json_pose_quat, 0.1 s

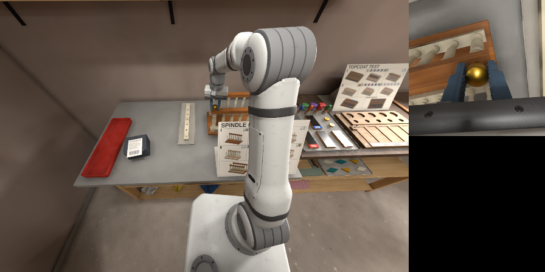R 584 143 218, 0 0 -100, 5 100 0, 26. Base. Camera -1 156 706, 62 5 -79, 8 -100 0
{"arm": {"position": [0.584, 0.143, 0.218], "rotation": [0.001, -0.027, -1.000, 0.002], "gripper": 0.026}, "base": [0.000, 0.000, 0.000]}

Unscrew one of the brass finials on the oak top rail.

{"arm": {"position": [0.584, 0.143, 0.217], "rotation": [0.001, -0.170, -0.985, 0.002], "gripper": 0.036}}
